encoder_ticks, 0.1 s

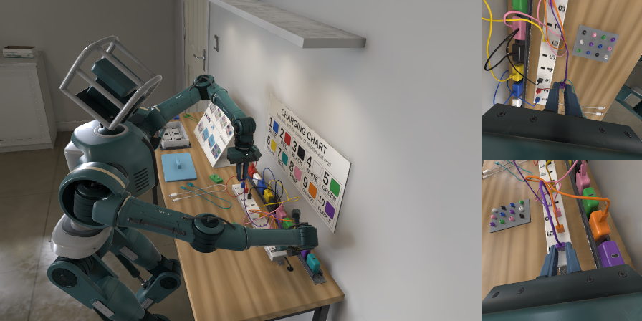R joints 78 8 -88 26 -52 84 -98, 588 -45 55, -25 64 -72, 94 35 0, 16. L joints 120 41 -116 107 -70 79 -10, 439 174 179, 1 0 -100, -93 -36 0, 11. Torso joints 306. Base. Camera 429 -1013 910, 0 87 -49, 100 3 6
2940,2142,1048,2348,1461,3009,928,16,3413,2512,729,3260,1251,2944,1932,11,306,0,0,2048

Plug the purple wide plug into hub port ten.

2937,2130,1047,2325,1459,3011,917,0,3413,2513,729,3260,1251,2943,1931,0,306,0,0,2048
